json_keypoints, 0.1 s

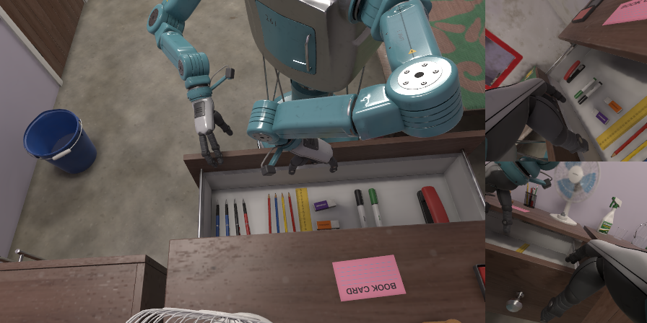R 494 59 173, -1 48 -88, 83 49 26, 96, tips 15 -12 123, 19 99 126, 4 107 125. L 407 287 190, -1 -1 -100, 68 -73 0, 57, tips 15 3 124, 15 -95 125, 6 -44 74. Camera 748 478 930, -29 -40 -87, -68 72 -11
{"right": {"points": [496.0, 1.8, 278.2, 446.3, 30.7, 157.9, 542.6, 88.1, 187.9], "thumb": [15.2, -12.3, 123.0], "index": [19.2, 99.3, 126.1], "middle": [4.1, 106.6, 125.2]}, "left": {"points": [408.6, 287.5, 309.7, 433.7, 258.3, 189.6, 380.8, 314.8, 189.8], "thumb": [15.4, 2.8, 124.4], "index": [15.3, -95.4, 125.2], "middle": [6.1, -43.8, 74.3]}}

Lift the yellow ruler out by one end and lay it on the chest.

{"right": {"points": [474.9, -26.1, 282.8, 429.1, 15.6, 164.8, 524.2, 69.3, 203.9], "thumb": [15.0, -12.0, 123.1], "index": [20.4, 104.7, 124.2], "middle": [4.0, 106.3, 125.3]}, "left": {"points": [409.1, 288.0, 262.5, 431.4, 262.0, 142.6, 384.9, 311.8, 142.5], "thumb": [15.4, -4.1, 123.4], "index": [15.3, -90.6, 125.0], "middle": [5.9, -43.5, 74.9]}}
